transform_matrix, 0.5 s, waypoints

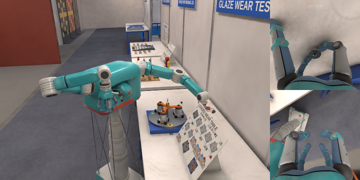R 343 -330 333, 0 0 -100, -40 -92 0, 38, tips 0 -26 123, 26 0 123, 0 26 123, -25 0 123. L 549 392 -1, -1 0 -100, 87 -49 -1, 28, tips 0 20 111, 96 0 109, 0 -22 111, -94 0 111. Base. Camera 1217 -1003 897, -64 66 -38, 73 69 -4
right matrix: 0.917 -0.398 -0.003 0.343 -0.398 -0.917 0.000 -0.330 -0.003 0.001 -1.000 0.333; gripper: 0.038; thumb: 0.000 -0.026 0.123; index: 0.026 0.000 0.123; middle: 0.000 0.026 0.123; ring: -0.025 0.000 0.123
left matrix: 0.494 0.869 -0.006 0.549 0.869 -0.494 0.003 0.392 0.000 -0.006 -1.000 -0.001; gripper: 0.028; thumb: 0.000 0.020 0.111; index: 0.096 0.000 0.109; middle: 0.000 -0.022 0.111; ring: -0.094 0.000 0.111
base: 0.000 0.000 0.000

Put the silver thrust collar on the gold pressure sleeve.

right matrix: 0.917 -0.398 -0.003 0.343 -0.398 -0.917 -0.003 -0.330 -0.001 0.004 -1.000 0.333; gripper: 0.037; thumb: 0.000 -0.025 0.123; middle: 0.000 0.025 0.123
left matrix: 0.494 0.870 -0.006 0.548 0.870 -0.494 0.012 0.392 0.008 -0.011 -1.000 -0.003; gripper: 0.012; thumb: 0.000 0.015 0.108; index: 0.089 0.000 0.114; middle: 0.000 -0.014 0.106; ring: -0.089 0.000 0.115
